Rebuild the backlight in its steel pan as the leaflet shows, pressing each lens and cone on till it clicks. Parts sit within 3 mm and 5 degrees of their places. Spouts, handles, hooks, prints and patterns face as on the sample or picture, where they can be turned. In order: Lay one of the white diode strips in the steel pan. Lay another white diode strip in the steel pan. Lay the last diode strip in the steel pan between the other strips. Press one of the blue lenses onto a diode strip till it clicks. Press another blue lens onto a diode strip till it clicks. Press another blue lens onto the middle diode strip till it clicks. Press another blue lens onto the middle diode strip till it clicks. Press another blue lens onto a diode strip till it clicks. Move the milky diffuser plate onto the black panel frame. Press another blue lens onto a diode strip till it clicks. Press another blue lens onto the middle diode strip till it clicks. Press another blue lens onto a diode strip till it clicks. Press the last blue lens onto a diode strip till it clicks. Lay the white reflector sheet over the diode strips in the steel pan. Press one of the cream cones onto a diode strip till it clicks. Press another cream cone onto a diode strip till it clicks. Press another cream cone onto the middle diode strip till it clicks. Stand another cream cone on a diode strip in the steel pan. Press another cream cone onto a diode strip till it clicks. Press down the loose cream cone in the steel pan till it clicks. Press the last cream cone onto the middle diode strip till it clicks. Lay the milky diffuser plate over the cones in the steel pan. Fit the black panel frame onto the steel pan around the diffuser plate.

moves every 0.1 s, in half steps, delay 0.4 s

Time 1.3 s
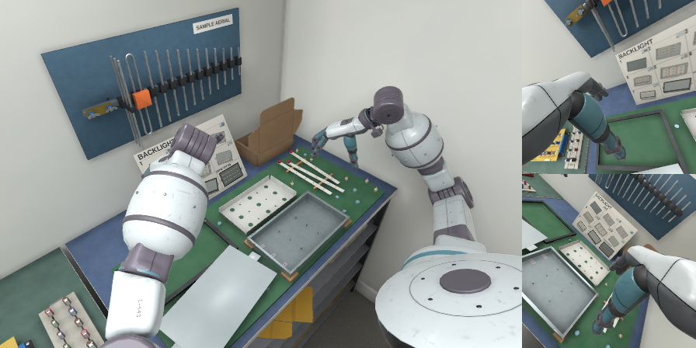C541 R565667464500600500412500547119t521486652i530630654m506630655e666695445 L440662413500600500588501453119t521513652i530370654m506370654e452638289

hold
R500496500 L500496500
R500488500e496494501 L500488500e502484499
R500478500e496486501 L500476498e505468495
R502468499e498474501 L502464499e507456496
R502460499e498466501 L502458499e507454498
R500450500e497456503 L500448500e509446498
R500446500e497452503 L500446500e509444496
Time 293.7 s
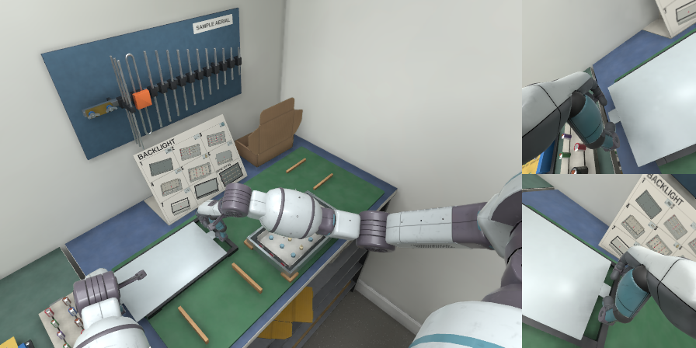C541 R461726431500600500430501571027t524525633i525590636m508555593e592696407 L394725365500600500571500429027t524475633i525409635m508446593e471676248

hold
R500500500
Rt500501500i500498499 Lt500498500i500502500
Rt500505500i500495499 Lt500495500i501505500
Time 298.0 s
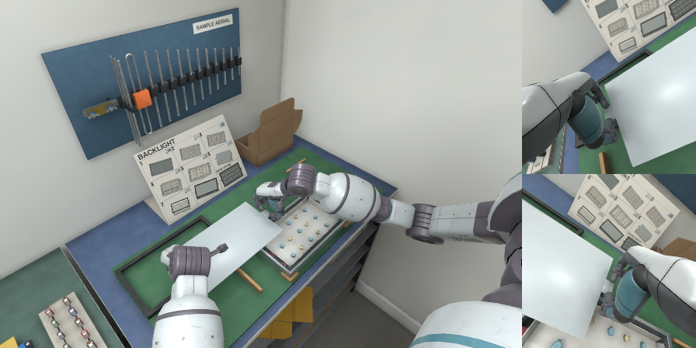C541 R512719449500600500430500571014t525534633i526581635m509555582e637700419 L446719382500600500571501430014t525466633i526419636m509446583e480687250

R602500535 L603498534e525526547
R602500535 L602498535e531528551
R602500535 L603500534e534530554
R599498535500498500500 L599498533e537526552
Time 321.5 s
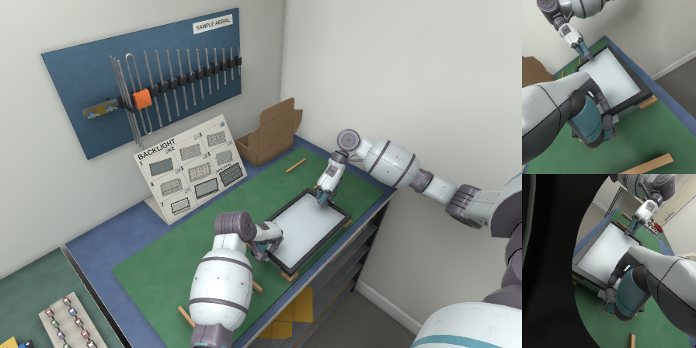C541 R567723466500600500430500429001t524542633i527571636m509555578e671687427 L508725406500600500430500429002t524459632i527429635m509445579e477686280

Rt500498500i500501500 Lt500501500
Rt500498500i500501500 Lt500502500i500499500
Rt500496500i500503499 Lt500504500i499497500
Rt500495500i499507499m500499504 Lt500505500i499496500
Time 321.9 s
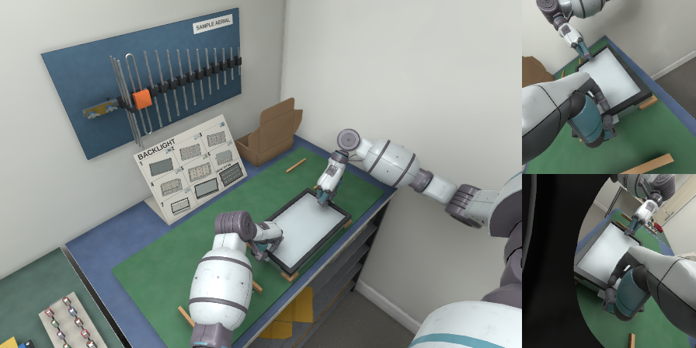C541 R567723466500600500430500429002t524542633i527572636m509555578e671687427 L508725406500600500430500429003t524459632i527428635m509445579e477686280

Rt500497500i499505499m500498508 Lt500503500i499495500
Rt500499500m500498509 Lt500499500
Rm500500508
Rm500501506
Rm500501504
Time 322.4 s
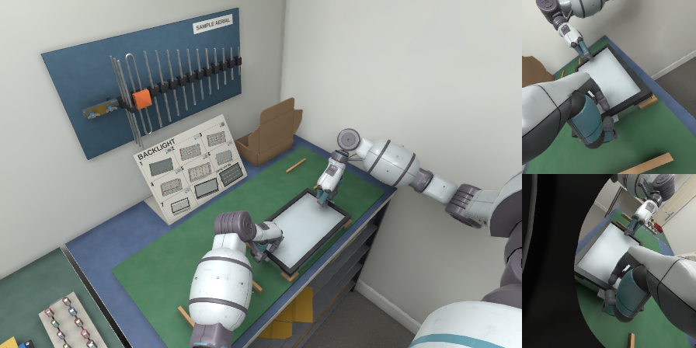C541 R567723467500600500430500429007t524538633i527576635m509555579e671687427 L508725406500600500430500429008t524463632i527426634m509445579e477686280

hold
Rm500500501 Li500500501
Li500501501
hold
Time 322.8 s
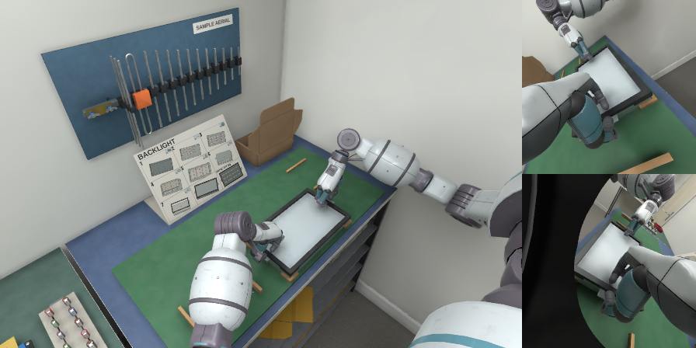C541 R567723467500600500430500429009t524537633i526579635m509554590e671687427 L508725406500600500430500429009t524462632i526422634m509445579e477686280

R500494500 L500494500
R500480500 L500478500
R503462497 L501460494i500499500m500501503
R511448488 L504446483t500500501i500498500m500500507
R524436477 L509438463m500502509
R535426465500500500500 L515428446m500500508
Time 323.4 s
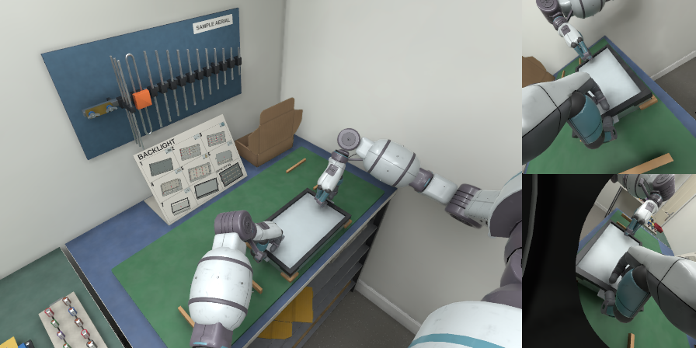C541 R567722466500600499430500429009t524537633i526579635m509554592e671687427 L508724406500600500430500429008t524462632i526423635m509445579e477686280

R541424459 L518426436m500500506
R539428458 L518426436m500499504
R533442467 L513442448
R524460479e519490497 L509460465
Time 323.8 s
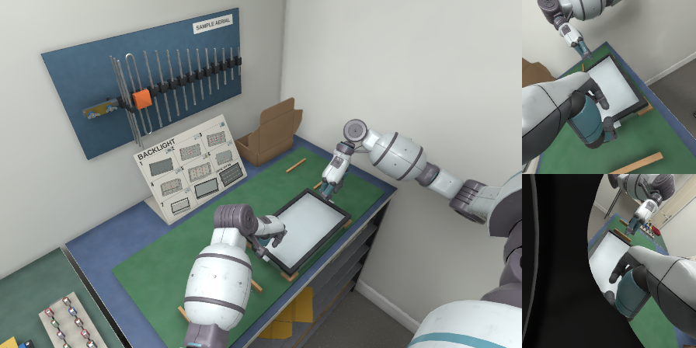C541 R570709463500600500430500429009t524537633i526579635m509554592e675684429 L509711401500600500430500429008t524463633i526422635m509446587e474682278

R513478489 L505478481
hold
Lm500500501
hold
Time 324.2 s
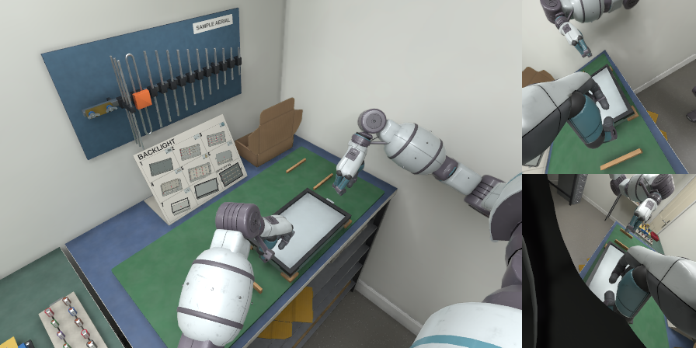C541 R578695455500600501429501429009t524537633i526579635m509554592e684679429 L513697388499600501430500429009t524463633i526421635m509446592e470677269

R500498500
hold
hold
R500500498
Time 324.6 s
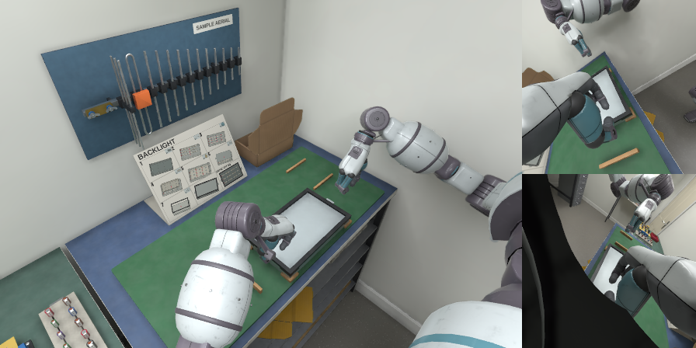C541 R579693454500600500430500429009t524537633i526579635m509554592e686678428 L513695387500600500430500429009t524463633i526421635m509446593e469676267

hold
hold
hold
hold
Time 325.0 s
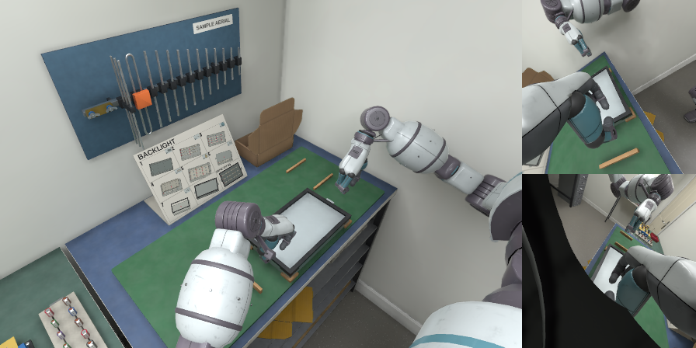C541 R579693454500600500430500429009t524537633i526579635m509554592e685678428 L513695387500600500430500429009t524463633i526421635m509446593e469676267

hold
hold
hold
hold
